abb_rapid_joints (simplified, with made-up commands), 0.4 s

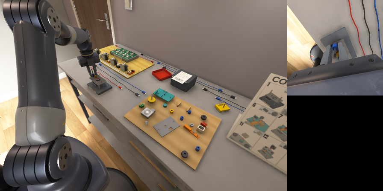R joints -41 48 61 0 72 -30, 479 365 79, -1 -1 -100, 95 -33 -1, 20. Torso joints 438. Base. Camera 99 -297 522, 60 44 -67, 59 -81 0
MoveAbsJ [-41.0,47.7,61.2,0.2,71.9,-30.1], v10, fine, tool0;
g_MoveTo 20.0;
Set_torso [437.8];
Set_base [0.0,0.0,0.0];

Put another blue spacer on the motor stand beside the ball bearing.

MoveAbsJ [-40.9,46.6,60.3,0.3,73.8,-30.2], v40, fine, tool0;
Set_base [0.0,-0.1,0.0];
